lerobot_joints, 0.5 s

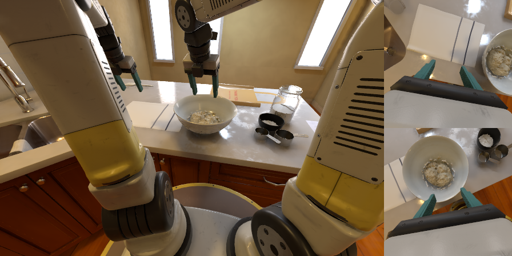R joints -32 10 14 100 -29 70 66, 490 77 278, 33 -11 -94, -21 -98 4, 74. L joints 18 3 -13 98 4 56 -32, 528 421 256, 35 1 -94, 3 -100 0, 74. Camera -51 19 502, 79 16 -59, 20 -98 0
{"right_j1.pos": -32.0, "right_j2.pos": 10.3, "right_j3.pos": 14.1, "right_j4.pos": 99.7, "right_j5.pos": -29.2, "right_j6.pos": 70.0, "right_j7.pos": 66.2, "right_grip.pos": 67, "left_j1.pos": 18.1, "left_j2.pos": 3.4, "left_j3.pos": -13.0, "left_j4.pos": 97.8, "left_j5.pos": 3.9, "left_j6.pos": 56.3, "left_j7.pos": -32.3, "left_grip.pos": 67}

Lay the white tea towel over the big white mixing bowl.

{"right_j1.pos": -46.4, "right_j2.pos": 23.3, "right_j3.pos": 14.2, "right_j4.pos": 96.2, "right_j5.pos": -44.6, "right_j6.pos": 70.1, "right_j7.pos": 94.7, "right_grip.pos": 51, "left_j1.pos": 29.3, "left_j2.pos": 8.8, "left_j3.pos": -15.9, "left_j4.pos": 100.6, "left_j5.pos": 24.8, "left_j6.pos": 43.5, "left_j7.pos": -58.5, "left_grip.pos": 51}
